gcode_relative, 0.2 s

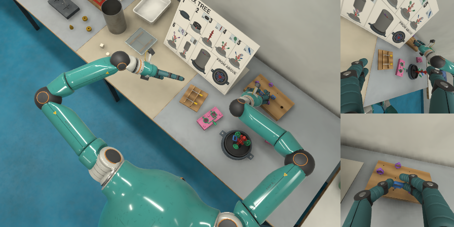R 692 -168 80, 76 -30 -58, -18 -95 26, 14, tips 0 -16 145, 12 13 145, -12 17 147. L 520 210 200, 39 -68 -62, -14 -71 69, 126, tips 0 73 146, 12 -71 147, -12 -72 147. Base. Camera 67 -38 1236, 28 16 -95, 46 -89 -1

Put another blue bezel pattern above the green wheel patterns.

T1 G91 G1 X-17.1 Y-3.5 Z28.0 A7.6 B2.3 C-6.1 S0.0
